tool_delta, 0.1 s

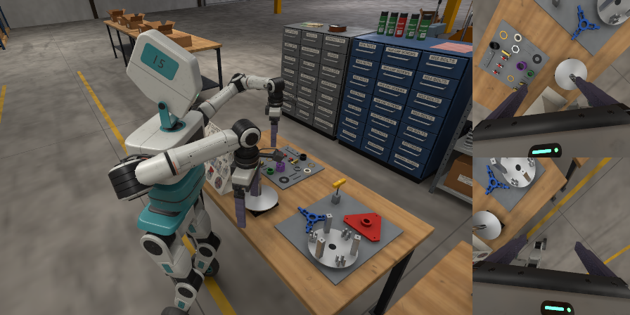R 9 605 624, 0 100 0, -32 0 -95, 128. L 153 677 1171, 0 100 0, -17 0 -98, 128. Base. Camera 1789, -3 56 83, 100 5 0

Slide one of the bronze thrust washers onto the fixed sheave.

R500500500 L500500500 B500500515
